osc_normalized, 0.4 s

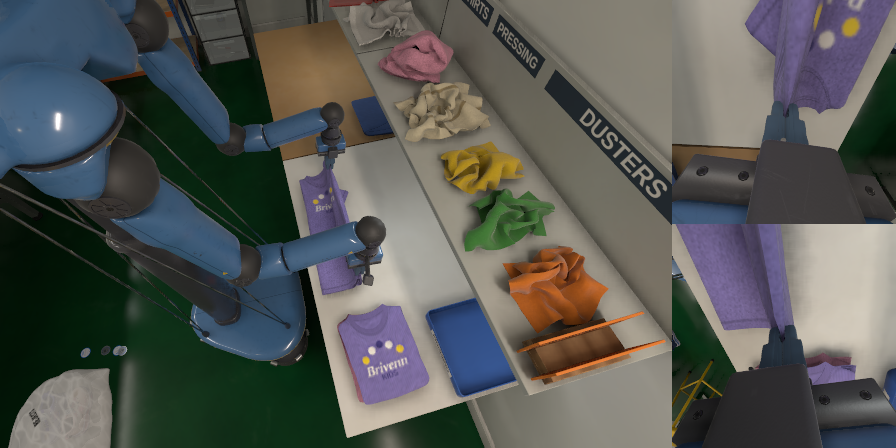R 459 -216 97, -10 1 -100, 100 -1 -10, 5. L 463 208 99, -9 1 -100, -100 0 9, 4. Base. Camera 331 -576 1002, 9 50 -86, 97 -23 -3

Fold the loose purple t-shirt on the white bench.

[0.148, -0.003, -0.155, 0.001, 0.109, 0.000, 0.85, 0.148, 0.000, -0.161, 0.000, 0.106, 0.000, 1.00, 0.000, 0.000, 0.000]
